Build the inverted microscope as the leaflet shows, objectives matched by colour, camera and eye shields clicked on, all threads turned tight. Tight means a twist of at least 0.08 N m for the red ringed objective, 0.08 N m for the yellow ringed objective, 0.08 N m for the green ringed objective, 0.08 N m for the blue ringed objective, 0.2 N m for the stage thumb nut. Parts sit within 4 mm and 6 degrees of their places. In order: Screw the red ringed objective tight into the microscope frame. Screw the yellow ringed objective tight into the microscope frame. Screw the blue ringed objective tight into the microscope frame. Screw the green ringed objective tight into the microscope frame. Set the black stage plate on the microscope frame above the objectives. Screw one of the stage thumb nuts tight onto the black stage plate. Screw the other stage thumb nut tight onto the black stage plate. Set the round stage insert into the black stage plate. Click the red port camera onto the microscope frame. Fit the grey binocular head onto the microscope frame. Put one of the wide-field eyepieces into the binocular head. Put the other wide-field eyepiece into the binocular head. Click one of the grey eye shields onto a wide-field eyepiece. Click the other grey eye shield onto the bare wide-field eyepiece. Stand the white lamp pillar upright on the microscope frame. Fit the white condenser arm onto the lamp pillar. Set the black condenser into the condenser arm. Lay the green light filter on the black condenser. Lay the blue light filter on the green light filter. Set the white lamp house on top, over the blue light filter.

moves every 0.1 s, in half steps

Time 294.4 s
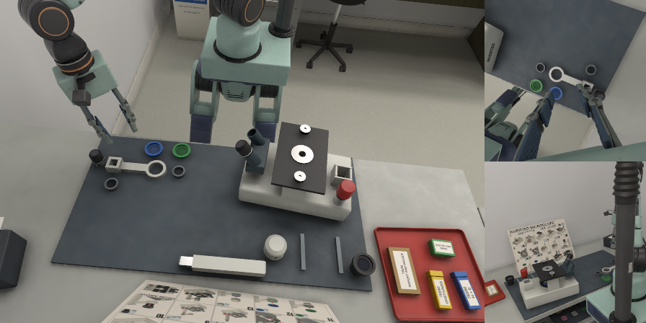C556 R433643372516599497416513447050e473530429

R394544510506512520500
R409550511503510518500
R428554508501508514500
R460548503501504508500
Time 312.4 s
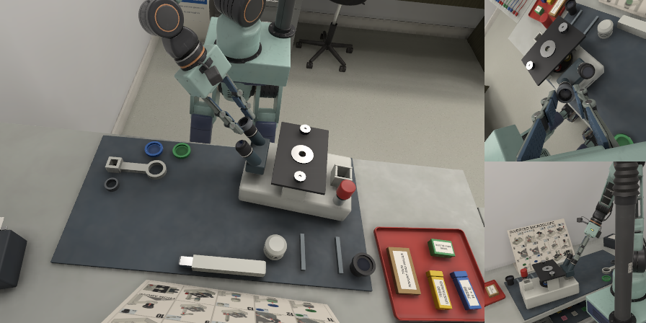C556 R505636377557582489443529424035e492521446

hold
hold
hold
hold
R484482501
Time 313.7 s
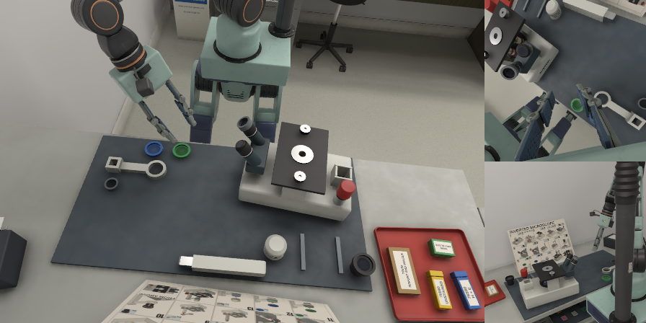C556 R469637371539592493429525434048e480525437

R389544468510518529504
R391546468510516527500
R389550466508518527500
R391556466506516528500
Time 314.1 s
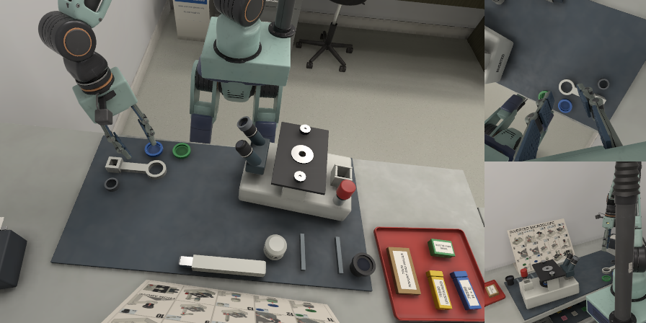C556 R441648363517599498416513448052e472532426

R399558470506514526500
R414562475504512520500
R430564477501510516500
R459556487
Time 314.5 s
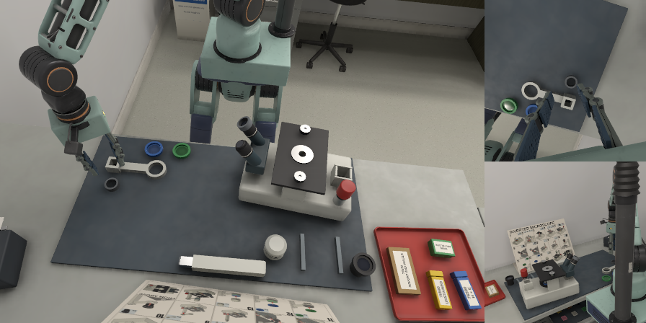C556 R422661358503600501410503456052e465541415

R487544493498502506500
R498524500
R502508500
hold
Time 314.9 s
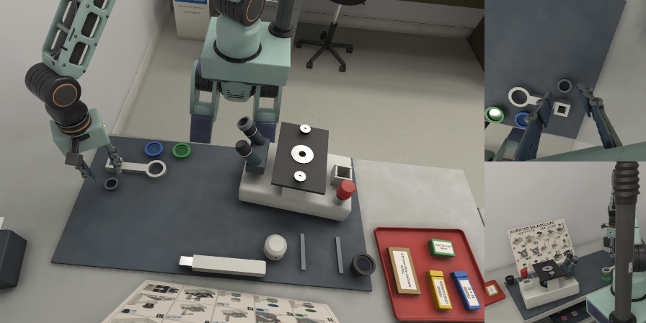C556 R420667358500600501410501457052e463544412

hold
R500516498
R500534498
R502544500
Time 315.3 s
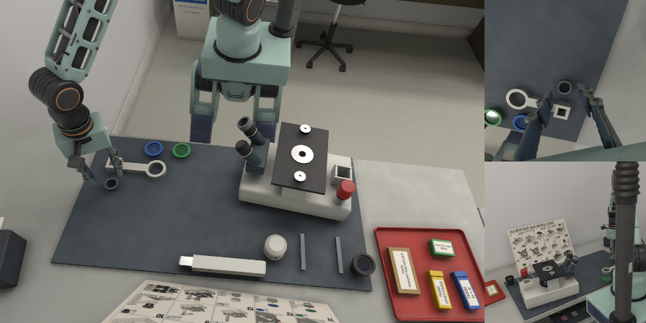C556 R420670357500600501410500457052e462546411

R502546500
R500538500
R500530500
R500514500
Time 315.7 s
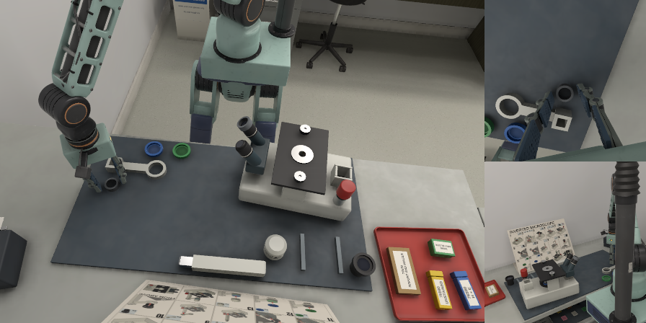C556 R420679357500600501410500457052e460550408

R500504500
hold
R500500500500500500470
hold
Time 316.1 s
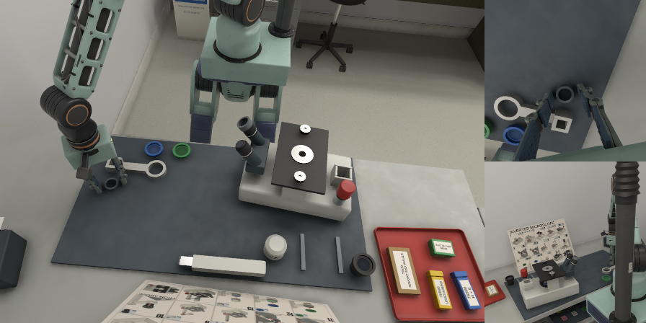C556 R420680357500600501410500457052e460550408

hold
hold
hold
hold
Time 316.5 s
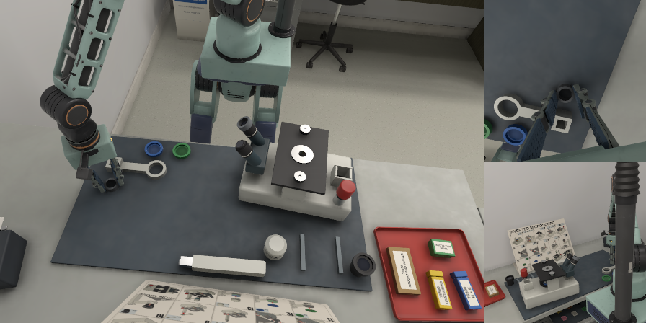C556 R420680357500600501410500457035e460550408

hold
hold
R504474500
R510448501500498496500
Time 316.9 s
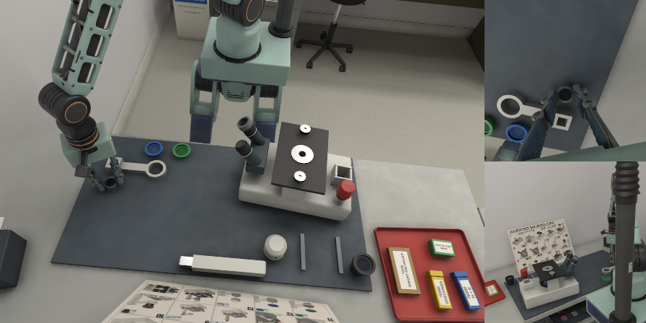C556 R421676357500600500410500457035e461549408

R537428505499498490500
R563422507497498486500
R585420507497496482500
R593426509496494476500
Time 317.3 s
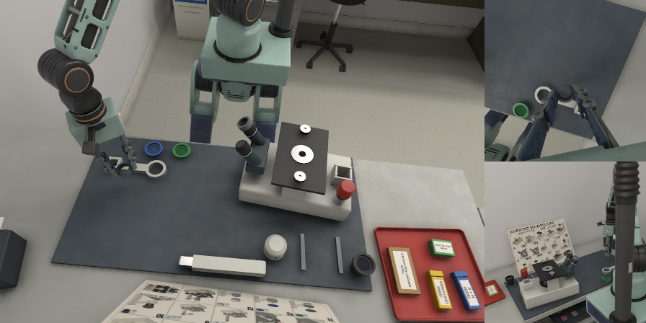C556 R436659359511599498412509454035e467539417

R597430509496494472500
R599434510494494472500
R603434510494494470500
R605438510494494470500
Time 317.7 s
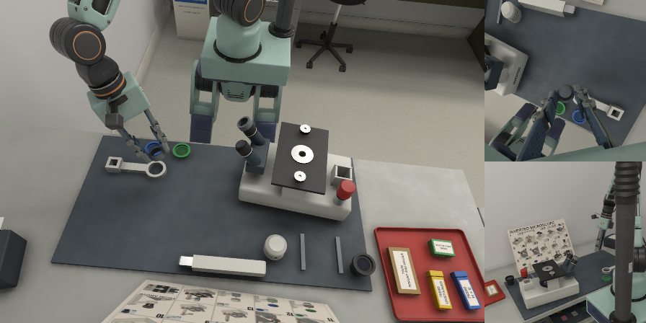C556 R458644361531595494417524450035e473531428

R607440510494492470500
R607442510494494472500
R607448508494496474500
R611454507494494476500
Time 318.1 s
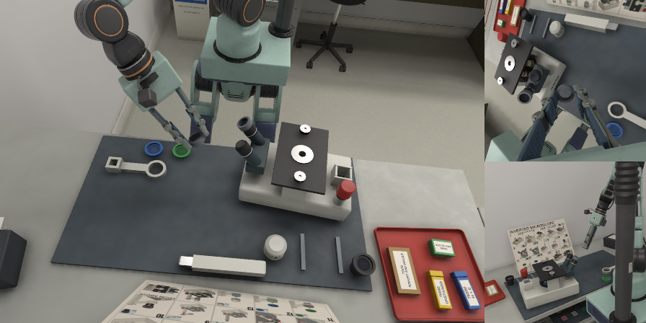C556 R478633362546588491424534446035e480526435

R605470506494494480500
R592488503497496484500
R562508499497500490500
R534522495
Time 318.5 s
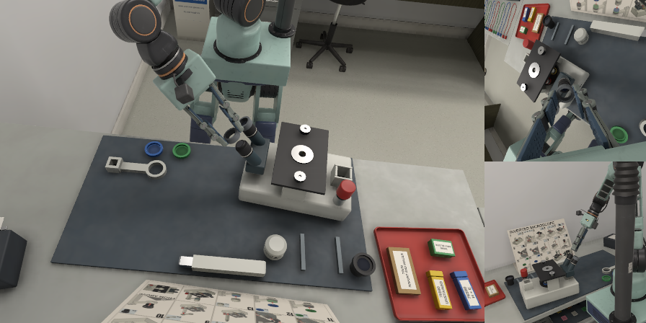C556 R497630363556582489429541442035e485524439

R514516497500500498500
hold
hold
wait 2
R500502500
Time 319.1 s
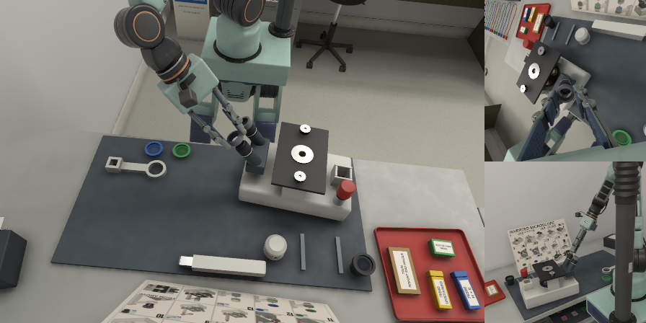C556 R499632363556582489429541442035e485524437

R502504498
R504506498
R504506498
R506506500
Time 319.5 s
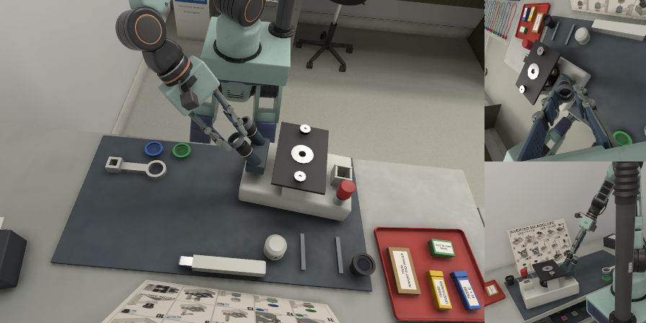C556 R500633362556582489429541442035e485524437

R506508500
R506508500
R506508500
R506508500
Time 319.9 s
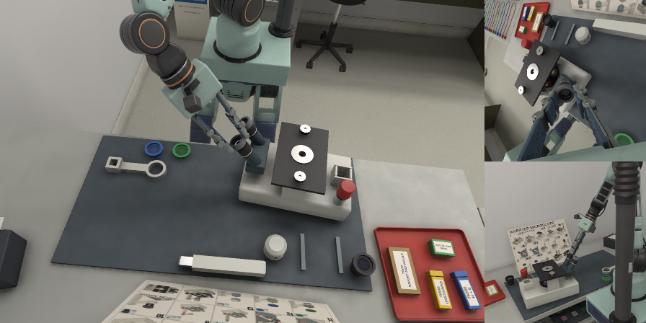C556 R501635362556582489429541442035e484525436

R506508500
R500498500
hold
R498498500
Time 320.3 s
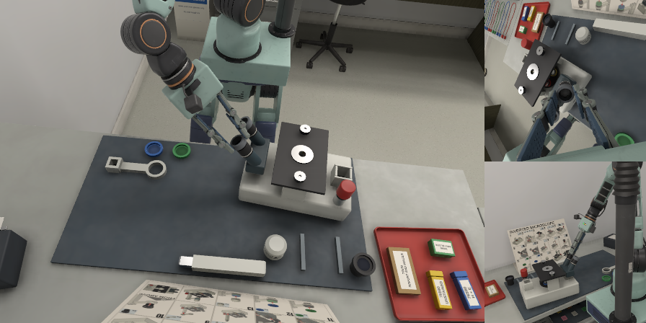C556 R501635362556582489429541442035e484525436

hold
hold
hold
hold
R502504500
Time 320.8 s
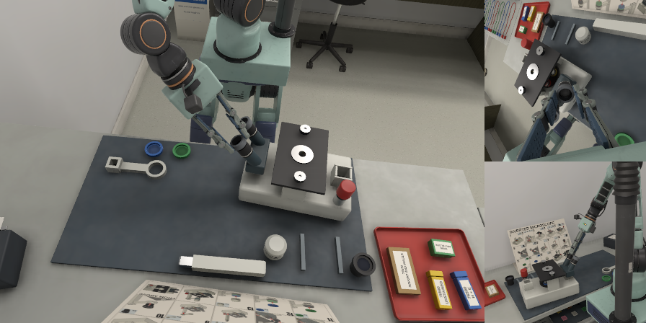C556 R501635362556582489429541442035e484525436

R504506500
hold
hold
R502502500
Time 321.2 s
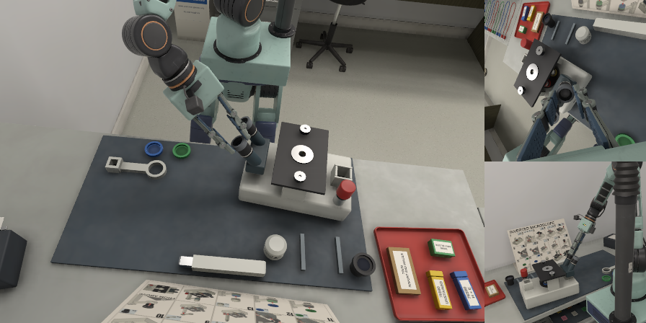C556 R502636362556582489429541442035e484525436

hold
hold
R502504498
R506510498
R510514497
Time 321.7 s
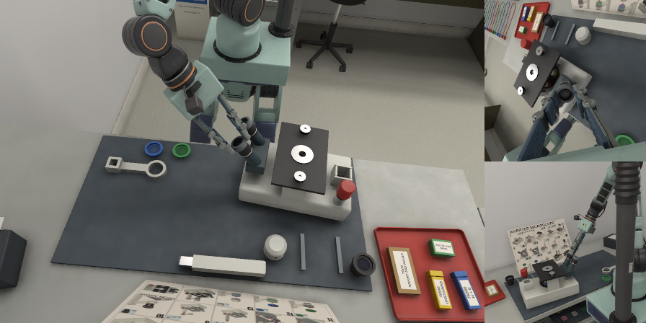C556 R502636362557582489429541442035e484525435

R512518499
R512520499
hold
R514522499
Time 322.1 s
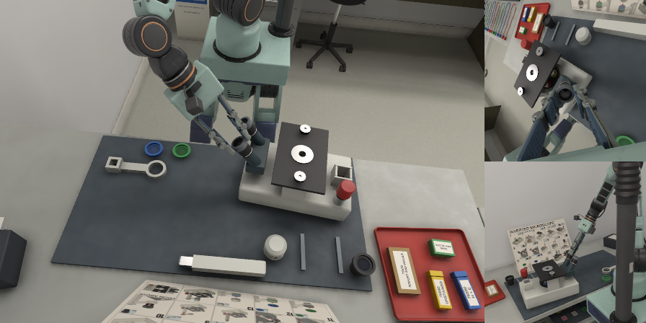C556 R502636362557582489429541442035e484525435

R514524499
hold
R514522499
hold
hold
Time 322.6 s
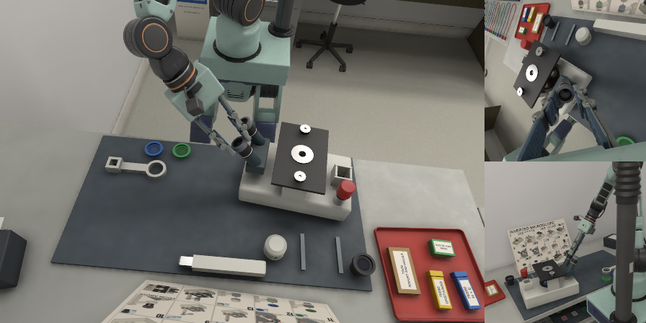C556 R502637362557582488429541442035e484525435

R502502500
R500500502502500502513
hold
hold
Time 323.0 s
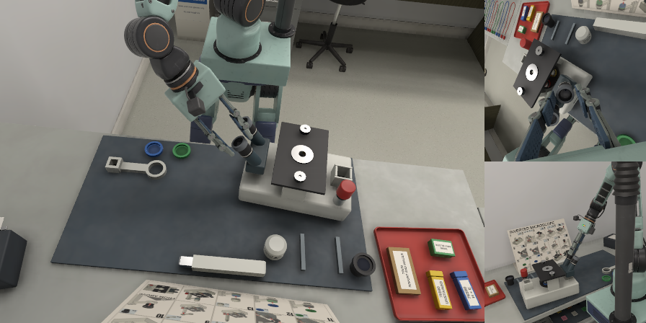C556 R502637362556582489429541443048e484525435

hold
hold
hold
R486482501500498500500
R472466498498496500500
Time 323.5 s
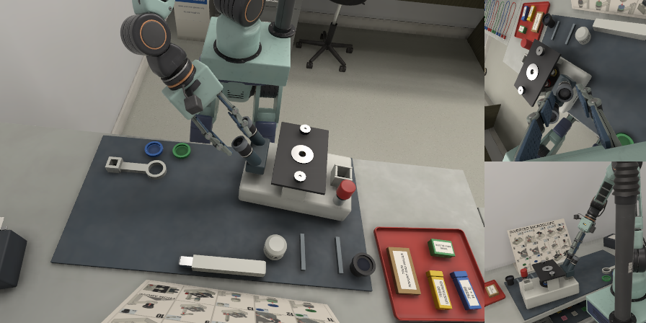C556 R500634362556582490430541442048e484525436

R458470471494490502500
R451488438490482505500
R451510408486474505500
R456528395482466505500
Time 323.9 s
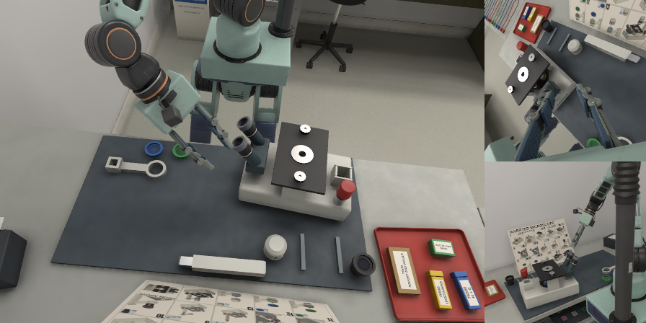C556 R490633347555583492439533428048e477529428

R461540389479462508500
R467548390477460508500
R476554394475458508500
R480562393475458508500
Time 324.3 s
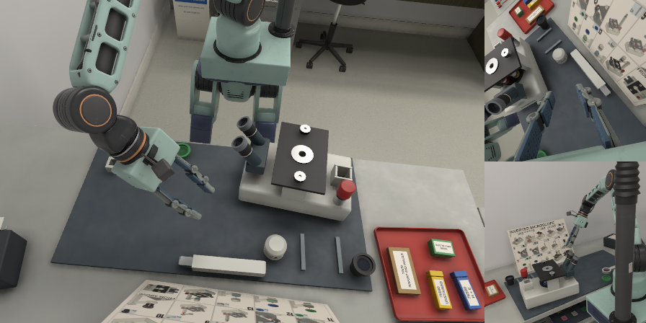C556 R483644323553585495464517408048e466546407

R490572400477460508500
R501582410479464508500
R515584435482472505500
R527582456486478503500
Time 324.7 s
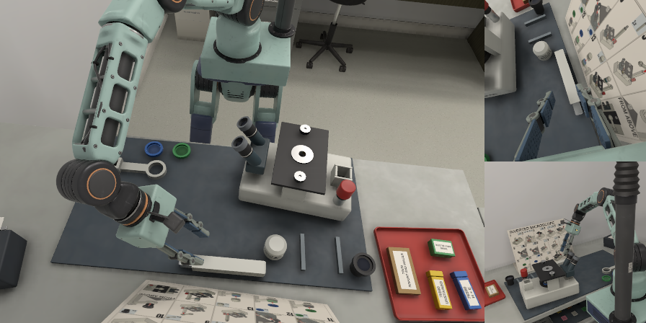C556 R484661307550586498489504401048e464567390

R528562478490488503500
R523542492494496502500
R514522499498498500500
hold
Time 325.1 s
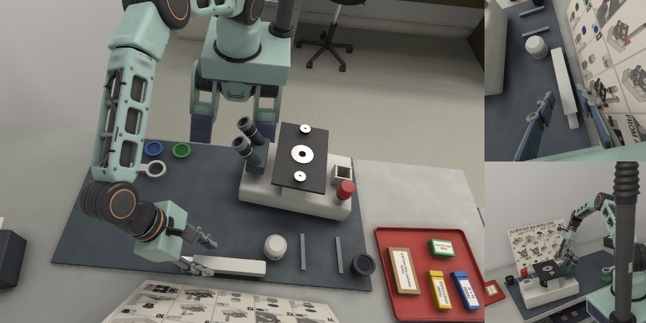C556 R488669305550587497493501400048e465573386

hold
hold
hold
R508514499
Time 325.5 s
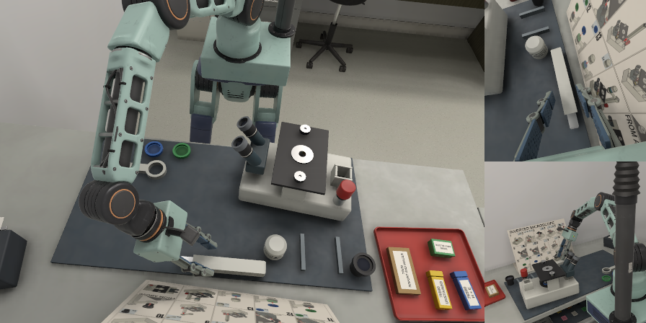C556 R488669305550587497493501400048e465573386

R516530499
R522540500500498500500
R522540498
R520532498
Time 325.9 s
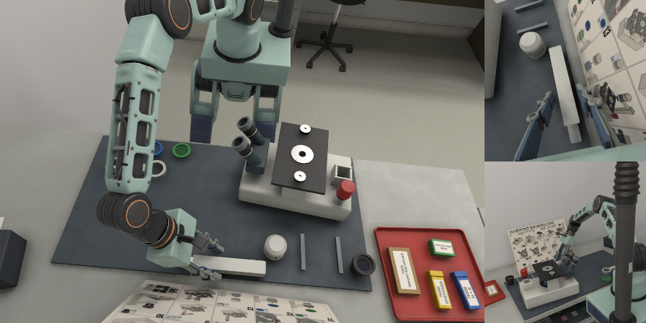C556 R493678305550587498494501400048e466577384

R516524499
R508514501
R502504500
hold
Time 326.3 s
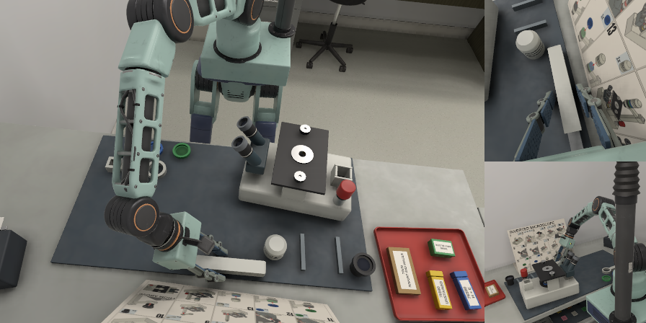C556 R494680305550587498494501400048e466578384

R498498500500500500467
R500500500
hold
hold
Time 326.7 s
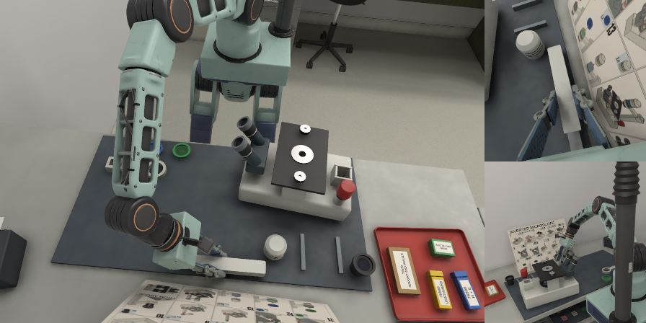C556 R494680305550587498494501400029e466578384

hold
hold
hold
hold
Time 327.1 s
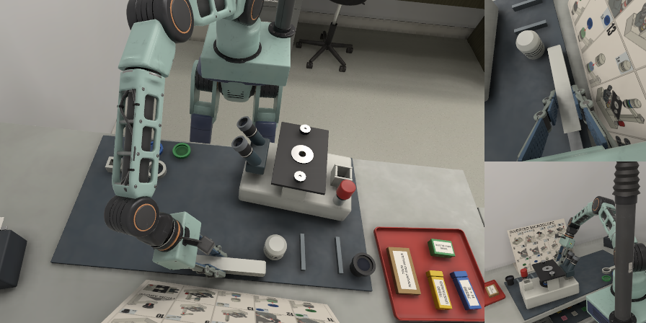C556 R494680305550587498494501400029e466578384

Re492502503
Re475512508
Re461520513
R498500500e457526513
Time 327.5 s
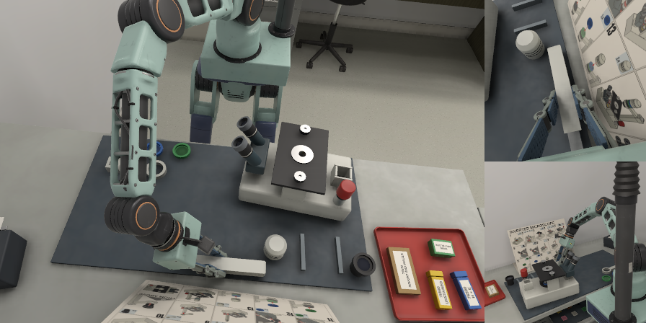C556 R494680305550587498494501400029e462580385

Re457530513
Re459534513
Re463536513
Re465540513
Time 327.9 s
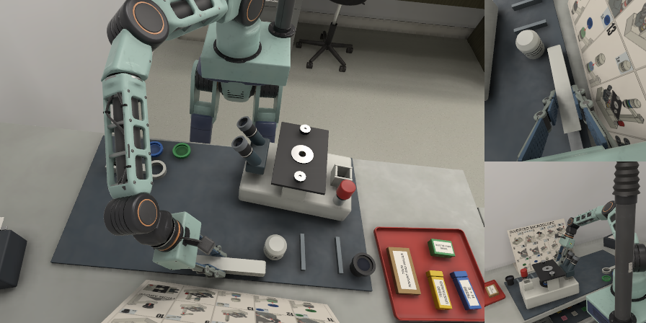C556 R494680304550587498494501400029e453587388

Re465544515
Re467550513
Re471554512
Re477554510
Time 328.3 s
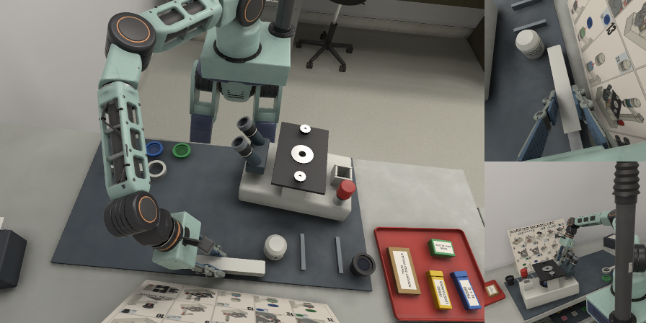C556 R494680304549587498494501400029e447598390

R500502502e479556512
Re485556507
hold
R500500500
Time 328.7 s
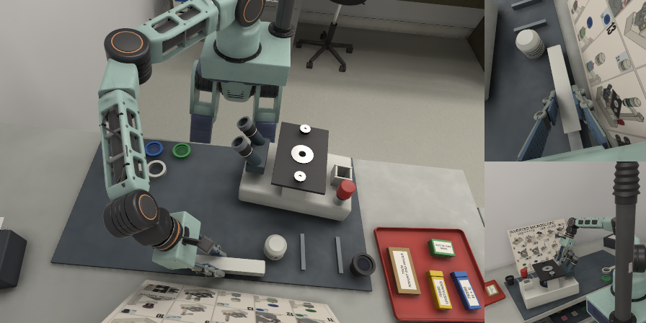C556 R494680304549587498494501400028e443607392

R498482500
R496456502498500500500
R489426511490494505500e470524526
R478402524481488510500e455512542
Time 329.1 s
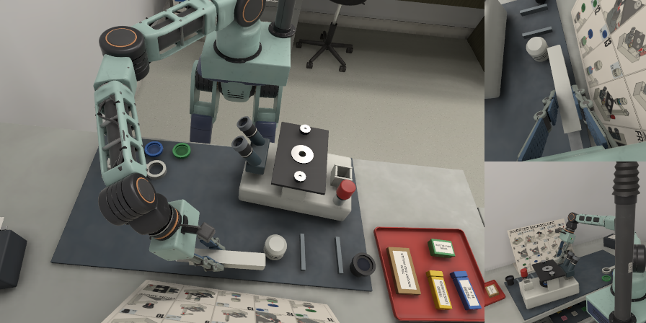C556 R493671306548588496496497400028e441607394

R469396535475486510500e446466558
R476396548473482512500e447442568
R486400555471480516500e453442570
R497400560469478520500e460442573
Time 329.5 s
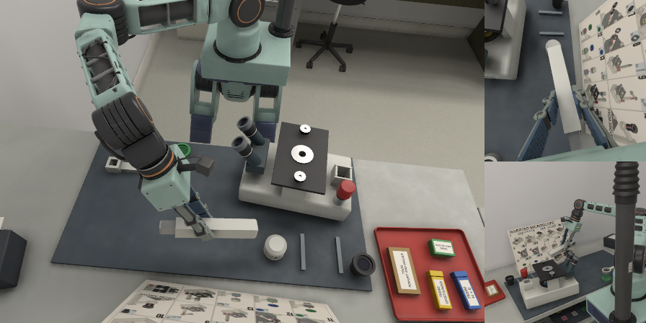C556 R488646317537590480513473404028e429597409

R517408565470476522500
R533412564468474525500
R549418562468474527500e494436551
R563424561468472529500e503440538
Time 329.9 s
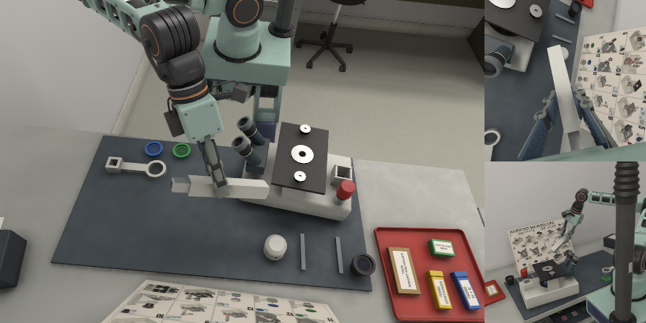C556 R494629329526590464534457416028e425582423

R575434556468472533500e516436523
R584440554469472535500
R592448549469472537500
R596454545471474536500e557418488
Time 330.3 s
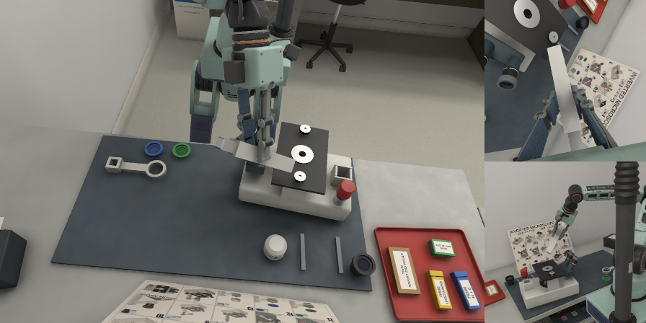C556 R514615342509582444565453441028e431566427

R602462544471474538500e574416476
R608468542473476540500e596410470
R605478536477480538500e616410471
R607486534479480538500e633412478
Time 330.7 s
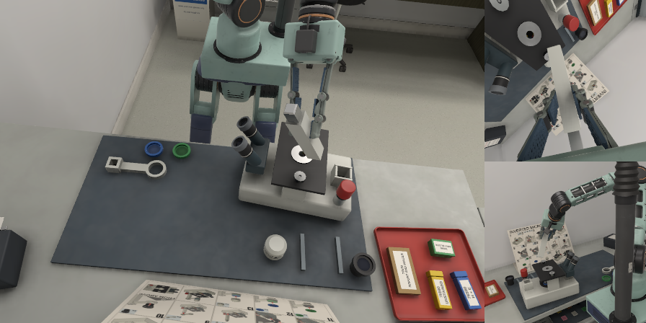C556 R534609350497572431584464460028e452546421

R607496532481482538500e650418488
R605504532483486533500e658432500
R592512525486488527500
R572522519490490521500e622466517
